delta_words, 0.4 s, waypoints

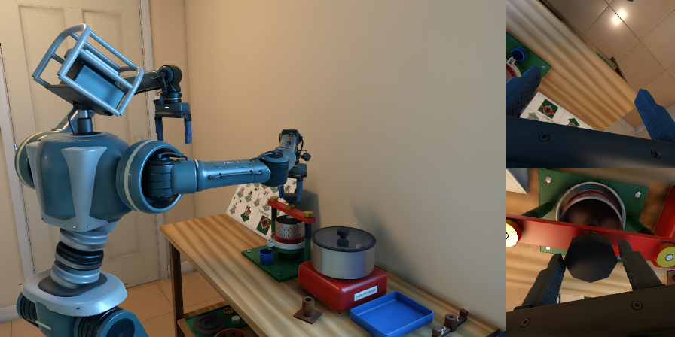R 125 397 1328, 0 100 0, 79 0 -62, 63. L -268 179 1284, 0 100 0, -87 0 50, 110. Base. Camera 640, 0 22 98, 100 2 0

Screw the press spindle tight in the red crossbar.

R right 1 away 1 cw 12 close 12 L right 0 B500500500
